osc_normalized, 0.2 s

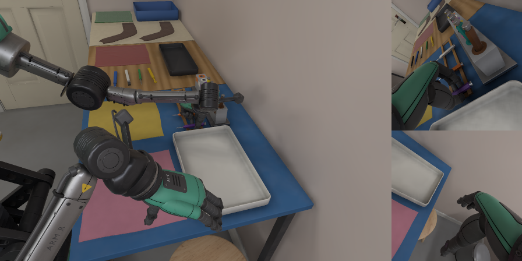R 516 -210 930, 0 0 -100, 100 0 0, 96, tips 15 -12 123, 21 106 124, 4 106 125, -13 107 122, -28 104 102. L 623 211 801, -6 8 -100, 11 -99 -8, 12, tips 15 -33 125, 24 -60 126, 7 -60 126, -10 -40 66, -21 -39 60. Base. Camera 478 -461 1349, 16 75 -64, 98 -17 5

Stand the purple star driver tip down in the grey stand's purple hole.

[0.000, 0.000, 0.000, 0.000, 0.000, 0.000, -1.00, 0.000, 0.000, 0.000, 0.000, 0.000, 0.000, 0.000, 0.000, 0.000, 0.000, 0.000, 0.000, 0.000, 0.000, 0.000, 0.004, 0.002, -0.003, 0.000, 0.000, -0.006, 1.00, 0.001, -0.009, -0.007, 0.001, 0.006, -0.002, 0.000, 0.006, -0.002, 0.000, 0.000, 0.000, 0.000, 0.000, 0.000, 0.000, 0.000, 0.000]
